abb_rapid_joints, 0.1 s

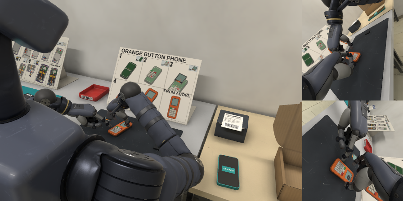R joints 54 11 -53 99 43 -78 -19, 545 66 44, 36 -8 -93, 23 97 0, 39, tips 15 10 125, 15 84 126, 6 44 74, -10 41 66, -21 39 60. L joints 15 42 -17 129 55 -66 -9, 467 146 27, 26 -17 -95, -61 74 -29, 0, tips 33 -78 95, 29 -110 121, 5 -40 64, -10 -38 59, -22 -37 55. Torso joints 599. Base. Camera -165 -354 575, 82 33 -47, 39 -92 4
T_ROB_R: MoveAbsJ [53.6,11.0,-53.2,99.3,43.3,-77.8,-18.7], vmax, fine, tool0;
T_ROB_R: g_MoveTo 39.0;
T_ROB_R: Set_thumb [15.3,9.8,124.7];
T_ROB_R: Set_index [15.2,84.0,125.6];
T_ROB_R: Set_middle [6.0,43.6,74.2];
T_ROB_R: Set_ring [-9.9,40.6,66.2];
T_ROB_R: Set_little [-20.8,39.3,59.7];
T_ROB_L: MoveAbsJ [14.5,41.5,-16.8,129.1,55.0,-65.7,-8.8], vmax, fine, tool0;
T_ROB_L: g_MoveTo 0.0;
T_ROB_L: Set_thumb [33.1,-77.9,94.6];
T_ROB_L: Set_index [29.2,-109.9,121.5];
T_ROB_L: Set_middle [5.4,-40.3,63.8];
T_ROB_L: Set_ring [-9.6,-38.0,58.8];
T_ROB_L: Set_little [-21.8,-37.3,54.7];
Set_torso [599.5];
Set_base [0.0,0.0,0.0];

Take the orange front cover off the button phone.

T_ROB_R: MoveAbsJ [53.6,10.9,-53.4,99.4,43.1,-77.8,-18.7], vmax, fine, tool0;
T_ROB_R: g_MoveTo 39.4;
T_ROB_R: Set_index [15.2,84.2,125.6];
T_ROB_R: Set_middle [6.0,43.6,73.6];
T_ROB_R: Set_ring [-10.0,40.4,65.8];
T_ROB_R: Set_little [-20.7,38.9,59.2];
T_ROB_L: MoveAbsJ [14.7,41.4,-17.1,129.2,54.8,-65.8,-8.9], vmax, fine, tool0;
T_ROB_L: Set_thumb [33.1,-77.8,94.6];
T_ROB_L: Set_index [29.2,-109.8,121.5];
T_ROB_L: Set_middle [5.4,-40.3,63.7];
T_ROB_L: Set_ring [-9.5,-37.4,59.3];
T_ROB_L: Set_little [-22.1,-37.2,54.3];
Set_base [0.2,0.0,0.0];
